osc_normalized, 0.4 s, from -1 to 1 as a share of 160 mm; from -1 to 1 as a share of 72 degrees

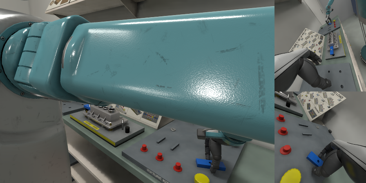R 397 -448 33, 0 1 -100, 94 35 0, 23, tips 15 20 124, 15 73 125, 6 43 74. L 476 347 206, 0 0 -100, -40 92 0, 65, tips 15 -7 125, 21 -87 125, 4 -87 125. Base. Camera -76 -456 355, 84 49 -25, 51 -86 4

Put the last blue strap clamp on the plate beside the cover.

[0.000, 0.000, 0.000, 0.000, 0.000, 0.000, 0.71, 0.000, 0.027, 0.000, 0.001, -0.032, 0.000, 0.000, 0.000, 0.000, 0.000, 0.000, 0.000, 0.000, 0.000, 0.000, -0.35, 0.000, 0.000, 0.000, 0.000, 0.000, 0.000, 0.000, 0.000, 0.000, 0.000, 0.000, 0.000]
